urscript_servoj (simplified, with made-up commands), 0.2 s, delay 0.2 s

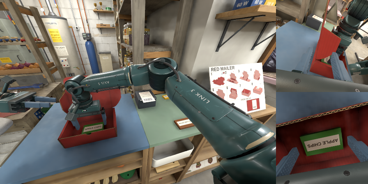R joints 105 -3 -107 70 -69 79 -106, 472 77 46, -1 1 -100, 9 100 1, 110. L joints 88 47 -90 53 -15 88 -81, 559 230 154, -8 -96 -26, -98 4 18, 41. Torso joints 253. Base. Camera 114 -30 405, 81 -29 -51, -34 -94 0
right: servoj([1.8346, -0.0479, -1.8647, 1.2301, -1.2026, 1.3734, -1.8446])
right: rq_move(0)
left: servoj([1.5314, 0.8193, -1.5729, 0.9239, -0.2621, 1.5409, -1.4182])
left: rq_move(159)
set_torso([0.253])
set_base([0.000, 0.000, 0.0000])

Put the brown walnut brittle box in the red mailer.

right: servoj([1.9388, 0.1277, -1.8091, 1.4192, -1.1674, 1.4420, -1.8253])
left: servoj([1.5317, 0.8192, -1.5732, 0.9248, -0.2625, 1.5401, -1.4176])
set_base([0.000, 0.000, 0.0003])
